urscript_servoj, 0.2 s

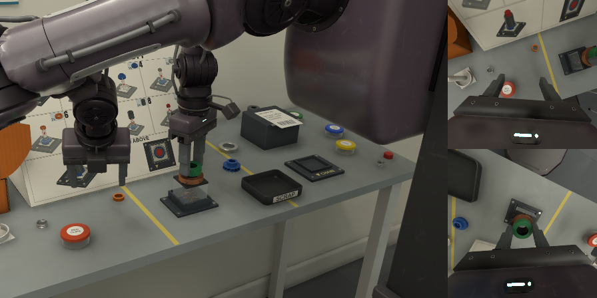R joints 76 1 -100 74 -76 -11 138, 437 58 94, 0 -1 -100, -43 90 -1, 41. L joints 19 72 -44 118 -48 -29 -92, 437 262 111, 39 -17 -90, -40 -92 0, 75. Torso joints 804. Base. Camera -384 603 594, 72 -55 -42, -58 -81 7
servoj([1.3274, 0.0146, -1.7525, 1.2979, -1.3296, -0.1913, 2.4060]) # right
rq_move(160) # right
servoj([0.3303, 1.2586, -0.7696, 2.0618, -0.8375, -0.4977, -1.6105]) # left
rq_move(81) # left
set_torso([0.804])
set_base([0.000, 0.000, 0.0000])

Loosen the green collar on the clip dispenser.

servoj([1.3850, 0.0044, -1.8331, 1.3234, -1.2721, -0.1240, 1.9685]) # right
rq_move(195) # right
servoj([0.3296, 1.2579, -0.7703, 2.0606, -0.8359, -0.4977, -1.6120]) # left
set_base([0.000, 0.000, 0.0002])
